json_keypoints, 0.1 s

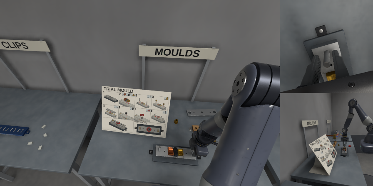R 380 -42 68, 0 1 -100, -99 -13 0, 26. Base. Camera 21 173 796, 70 17 -69, 24 -97 0
{"arm": {"points": [379.9, -42.6, 187.9, 402.9, -38.8, 68.0, 357.7, -45.0, 67.8]}, "base": [0.0, 0.0, 0.000]}

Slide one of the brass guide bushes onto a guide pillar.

{"arm": {"points": [379.7, -42.5, 198.4, 402.7, -38.8, 78.5, 357.5, -45.0, 78.3]}, "base": [0.2, 0.1, 0.000]}
